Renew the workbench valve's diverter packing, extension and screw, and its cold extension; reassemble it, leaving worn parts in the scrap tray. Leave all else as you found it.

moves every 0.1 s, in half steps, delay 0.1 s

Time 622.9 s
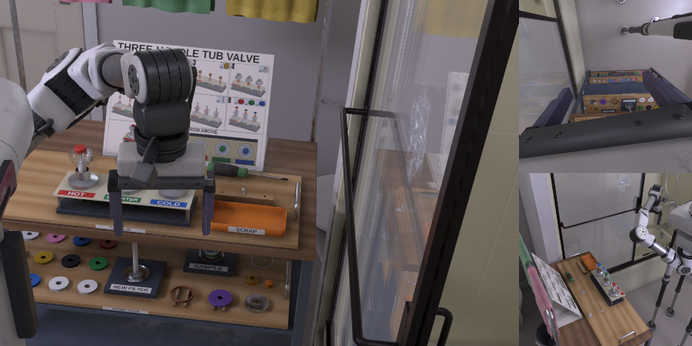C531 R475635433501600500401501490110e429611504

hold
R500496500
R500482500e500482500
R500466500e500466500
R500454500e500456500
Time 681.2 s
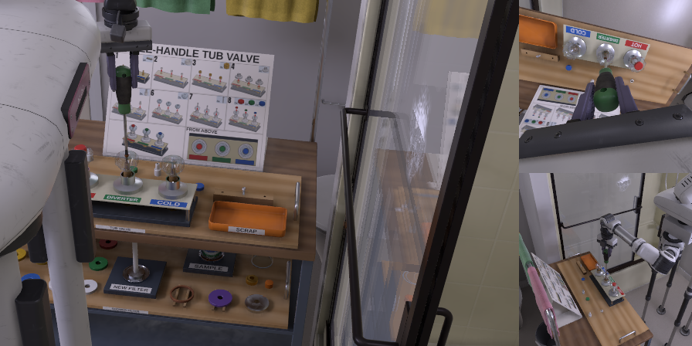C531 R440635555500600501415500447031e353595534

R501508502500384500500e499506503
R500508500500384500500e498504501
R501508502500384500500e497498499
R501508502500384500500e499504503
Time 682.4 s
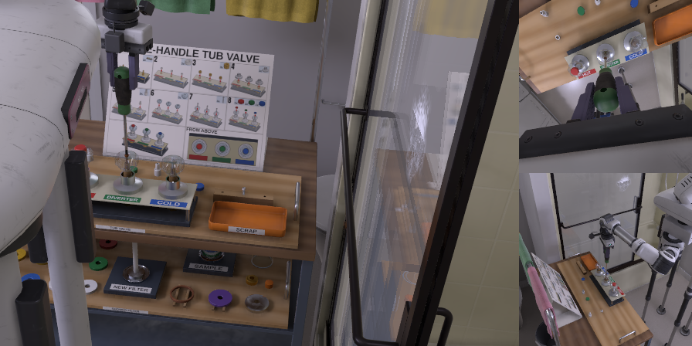C531 R440635556500600500599500487031e353595534

R500508500500384500500e496506502
R500508500500384500500e496500497
R498508501498390501500e497500499
R500508500500430500500e496506502
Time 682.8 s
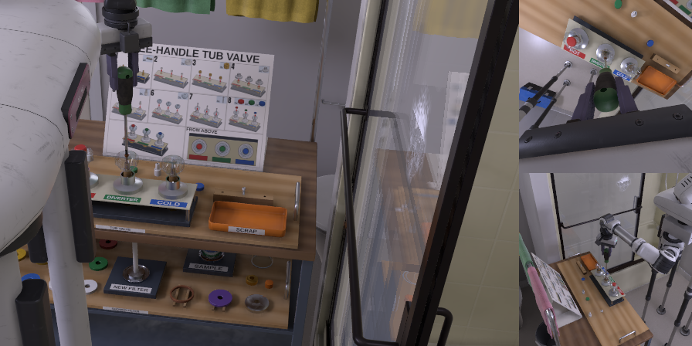C531 R439635556500600500569500573031e353594533

R500508500500474500500
hold
hold
R500496500498504501500
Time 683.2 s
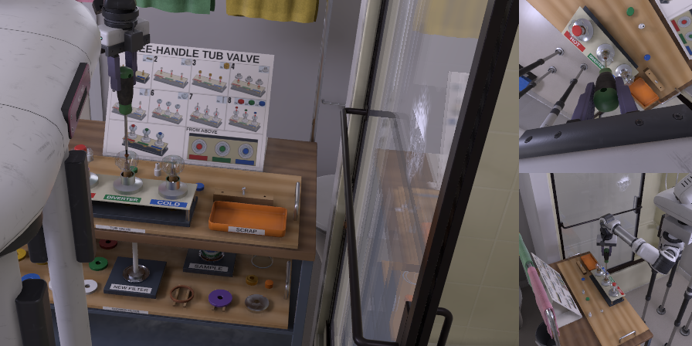C531 R439635555500600501560499580031e353595533

R500486500500514500500
R500484500500554500500
R500492500499594498500
R501500502497612499500
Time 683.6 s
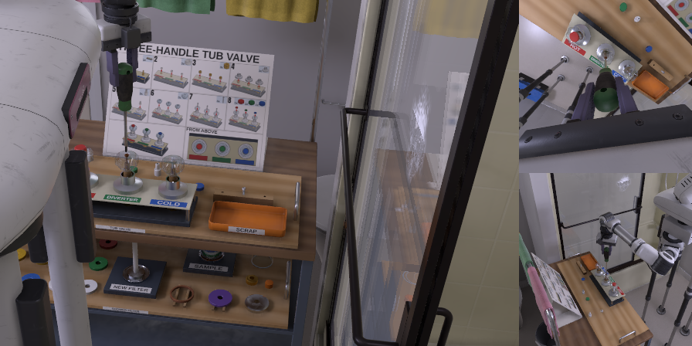C531 R439633555500600500580500560031e354596534

R503502501500616500500e506528517
R502500499500618500500e501502502
R501498497500618500500e501502502
R500500500499616498500e500500500
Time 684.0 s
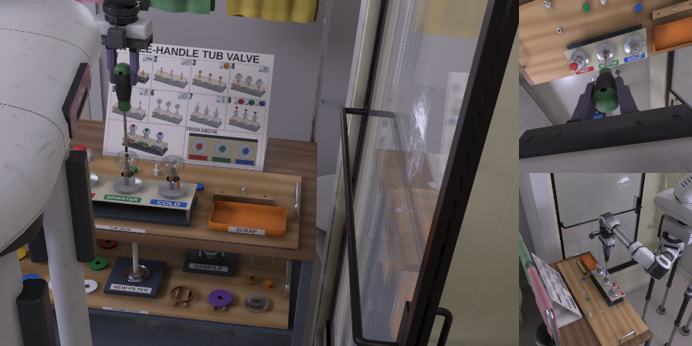C531 R440633555500600500598500478031e355602538

R502502499499616498500e498496496
R500500500499616498500e501504502
R501500497500618500500e501502502
R500502500500618500500e499496498
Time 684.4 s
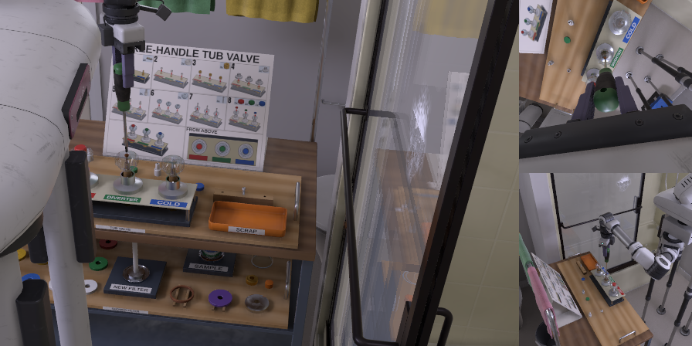C531 R440633555501600500546499411031e355602538

R499502498500616500500e498502501
R499500498499616498500e498502501
R500500500499618498500e500500500
R500500500500618500500e499500498
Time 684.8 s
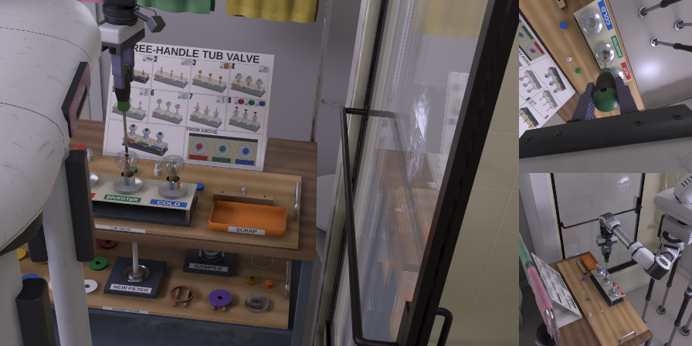C531 R440634555501600500452500412031e355602538

R499500498500616500500e500500500
R499500498500616500500e498502501
R498500501500618500500e497500499
R498502501500618500500e497494495
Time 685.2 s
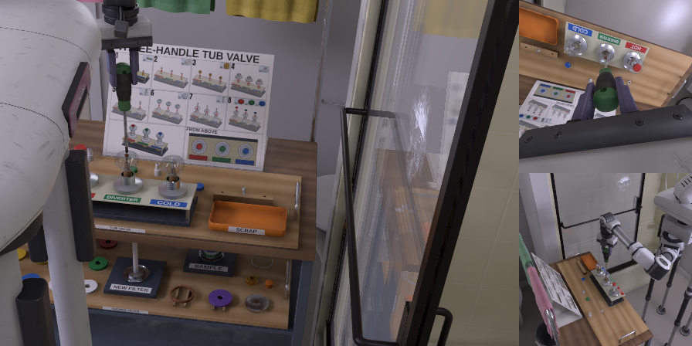C531 R440634555500600500402500480031e355603538

R498500501500616500500e500502500
R500500500500616500500e501502502
R500500500500610500500e501512506
R500502500500570500500
